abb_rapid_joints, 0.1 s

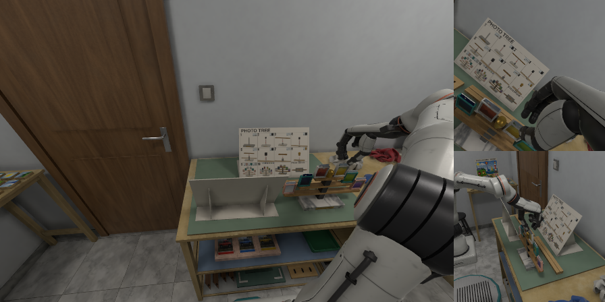R joints 56 13 75 11 86 -89, 503 -406 268, 5 1 -100, 100 6 5, 15, tips 21 48 176, 33 85 178, 9 85 177, -14 58 83, -31 57 75. Torso joints 387. Base. Camera 30 146 636, 84 -8 -53, -9 -100 0
MoveAbsJ [55.7,13.3,75.2,10.7,85.7,-89.3], vmax, fine, tool0;
g_MoveTo 15.0;
Set_thumb [21.1,48.3,176.3];
Set_index [33.1,84.6,177.5];
Set_middle [8.5,84.6,177.1];
Set_ring [-14.0,58.4,83.1];
Set_little [-30.7,56.9,75.3];
Set_torso [387.2];
Set_base [0.0,0.0,0.0];

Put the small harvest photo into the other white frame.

MoveAbsJ [55.8,13.5,74.6,10.4,86.3,-89.2], vmax, fine, tool0;
g_MoveTo 18.7;
Set_thumb [21.2,46.0,176.3];
Set_index [34.1,86.6,177.5];
Set_middle [8.6,86.4,177.0];
Set_ring [-14.1,57.4,89.5];
Set_little [-30.0,55.7,80.1];
